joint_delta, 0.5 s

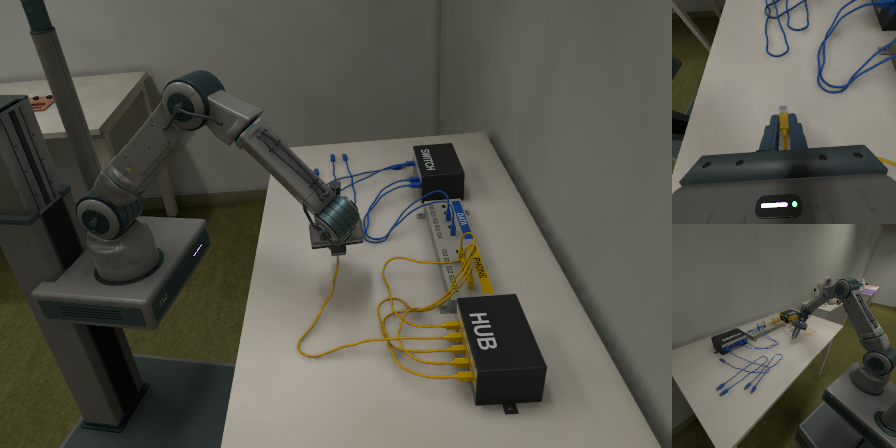R joints 2 41 -8 93 44 76 40, 563 66 64, -21 65 -73, 95 30 0, 13. Torso joints 408. Base. Camera 847 -991 816, -21 81 -54, 98 20 -8

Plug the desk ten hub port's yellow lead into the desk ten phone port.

R387535463217266589533488 B500500500
